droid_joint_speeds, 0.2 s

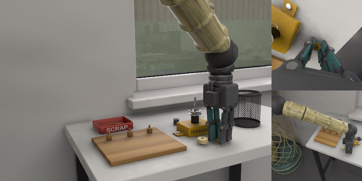R joints 121 52 11 63 -43 -57 -168, 757 -782 954, 0 -1 -100, -48 -88 1, 20. Torso joints 737. Base. Camera -9 -852 1222, 91 38 -18, 38 -92 -4

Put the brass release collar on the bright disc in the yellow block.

[0.01, 0.00, -0.01, 0.01, 0.00, 0.00, 0.00, 0.85, 0.000, 0.000, 0.000, 0.00]
